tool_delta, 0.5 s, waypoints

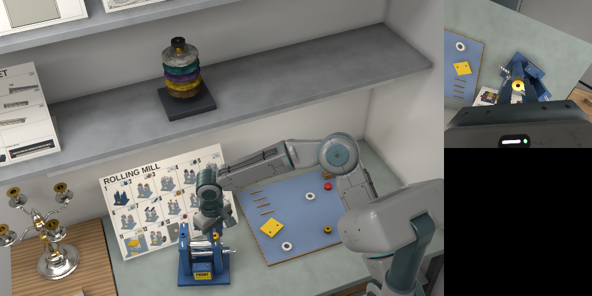R -100 1209 918, 0 100 0, -73 -1 -68, 25. Base. Camera 1417, -4 68 73, 100 6 0

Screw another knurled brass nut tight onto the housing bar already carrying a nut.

R500500503501500500475 B500500500
